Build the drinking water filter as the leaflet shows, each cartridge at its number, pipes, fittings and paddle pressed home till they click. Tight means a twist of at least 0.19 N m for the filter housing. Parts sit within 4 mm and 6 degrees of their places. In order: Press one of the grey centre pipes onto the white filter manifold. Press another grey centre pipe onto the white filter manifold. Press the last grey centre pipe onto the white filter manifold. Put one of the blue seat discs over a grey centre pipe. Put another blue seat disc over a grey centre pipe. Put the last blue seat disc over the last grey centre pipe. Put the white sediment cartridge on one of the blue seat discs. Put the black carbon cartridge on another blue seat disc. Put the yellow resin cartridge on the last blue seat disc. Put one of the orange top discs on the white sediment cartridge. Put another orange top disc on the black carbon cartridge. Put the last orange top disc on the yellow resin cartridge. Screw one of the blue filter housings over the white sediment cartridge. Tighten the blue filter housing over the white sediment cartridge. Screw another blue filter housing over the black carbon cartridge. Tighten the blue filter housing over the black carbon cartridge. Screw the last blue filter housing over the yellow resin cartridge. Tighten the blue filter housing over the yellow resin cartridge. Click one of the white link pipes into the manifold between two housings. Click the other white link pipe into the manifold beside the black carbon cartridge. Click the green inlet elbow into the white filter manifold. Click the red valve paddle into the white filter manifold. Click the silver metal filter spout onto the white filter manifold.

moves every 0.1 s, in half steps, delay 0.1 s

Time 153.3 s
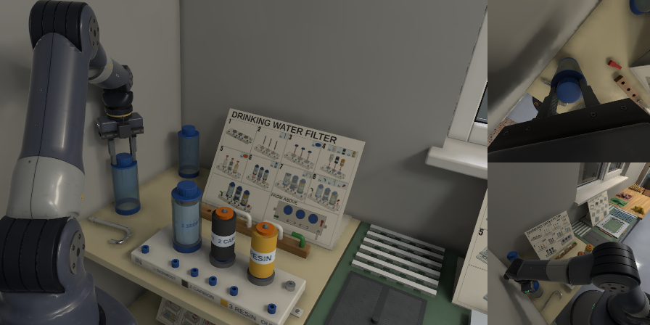C527 R422635502500600500587500550043e424535427

R504464495
R513436487500494500500
R528410474500484500500
R548400459500474500500
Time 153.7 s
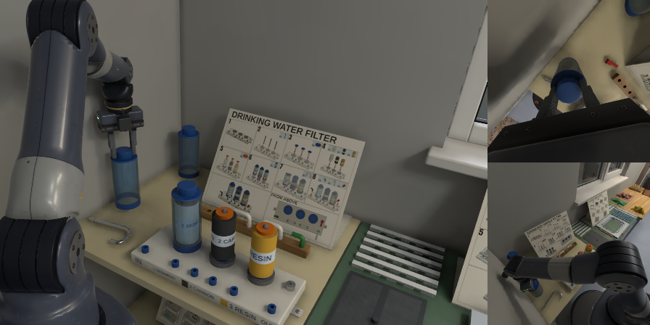C527 R424625500500600500585500553043e425530421

R563402445500466500500
R571408439500462500500
R573410435500460500500
R575412434500460500500
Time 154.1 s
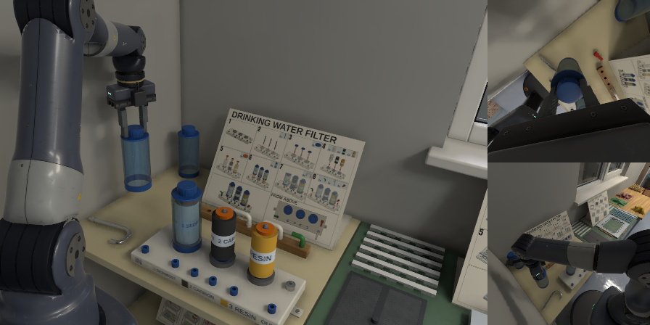C527 R435606491500600500571500570043e429523409

R576412435500458500500
R577418434498458499500
R581422432498456499500
R585440427500454500500
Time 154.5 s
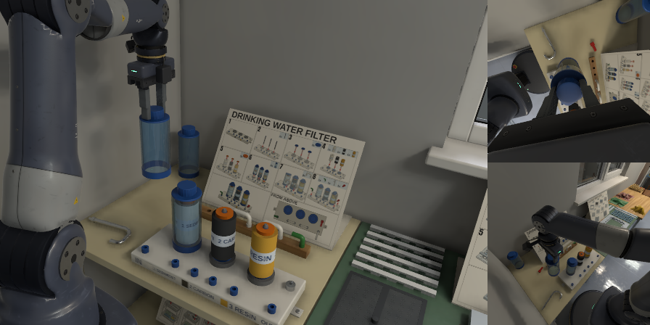C527 R451588477500600500546500589043e432518395

R593460420500450500500
R596480420498448499500
R597494418498446499500
R597500418500446500500
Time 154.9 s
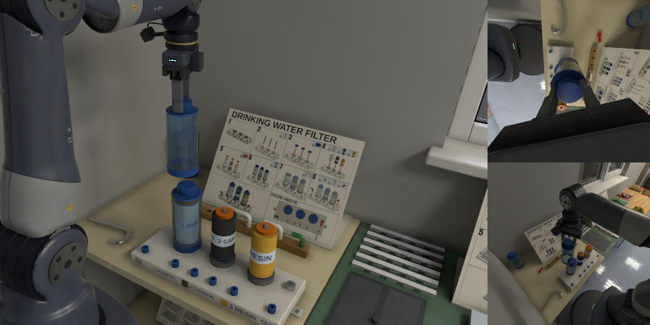C527 R471578461500600500511500599043e433516384

R594500422500450500500
R579508435498458499500
R559520450498468499500
R534538473498480499500
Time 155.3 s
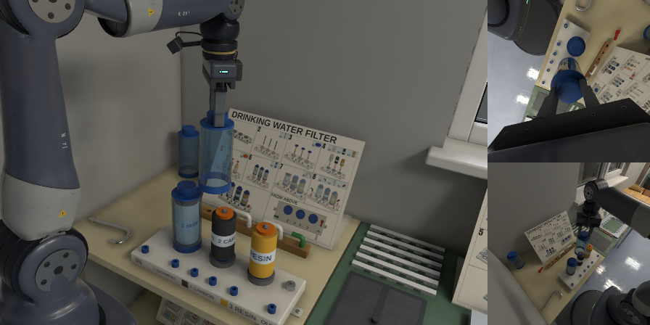C527 R492580443500600500472500596043e435515380

R514548488
R504534495
hold
hold
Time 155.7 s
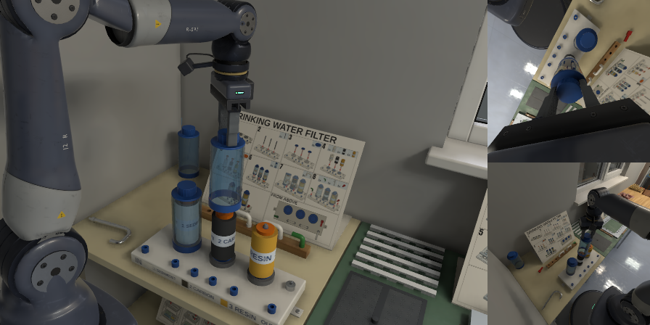C527 R495587440500600500466500594043e436515381

R500498500
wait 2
R498500499
hold
R500500500
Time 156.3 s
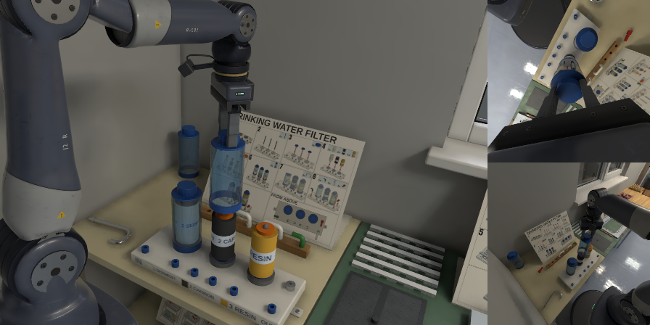C527 R495587440500600500466500594043e436515381

hold
R500498500
hold
R498504499
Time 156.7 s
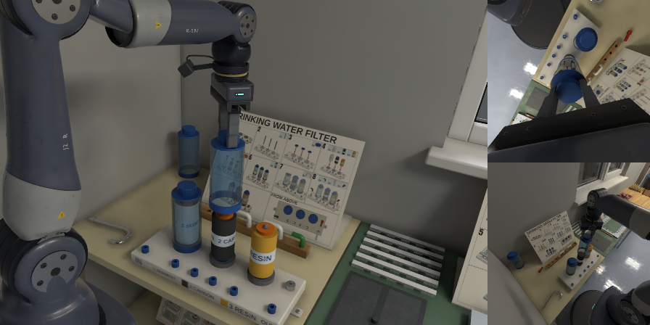C527 R495588441500600500466500594043e436515381

R496518499501500498500
R496536499
R498554499
R501570498
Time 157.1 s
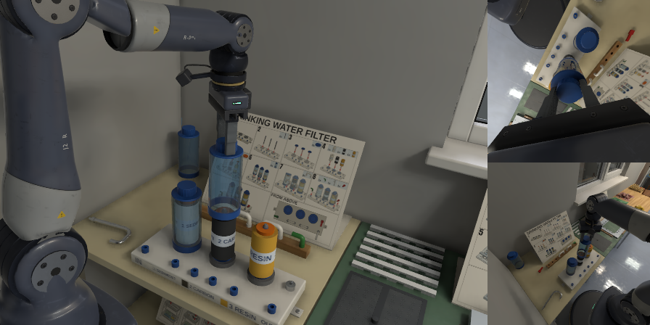C527 R494595441501600500466500594043e437515381

R501582498
R501588498
R500584500
R500572500
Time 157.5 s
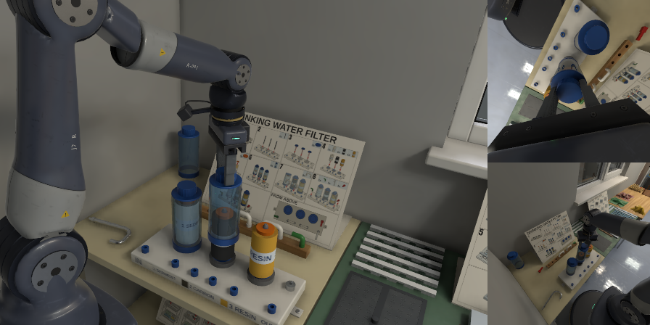C527 R494612441501600500466500594043e440516385

R498552499
R500526497
R500508497
hold
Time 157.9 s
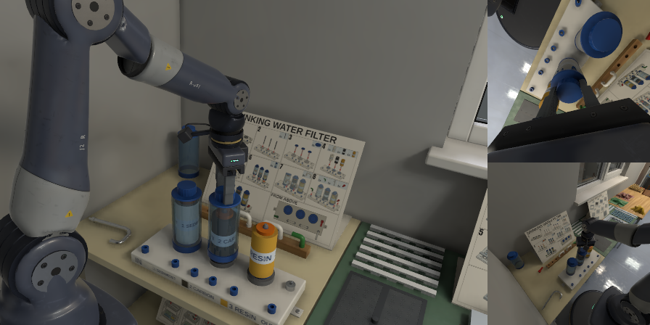C527 R494622441501600500466500594043e444518389

R500498500
hold
R500500497
R500504497502500501500
R500508497
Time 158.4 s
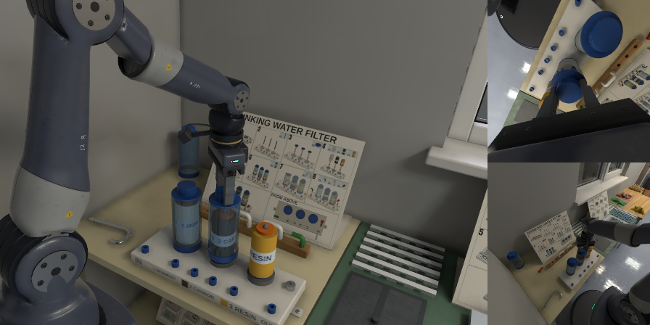C527 R494622441501600500466500594043e444518389

R500510497
R501508498
R500506500
R498504499
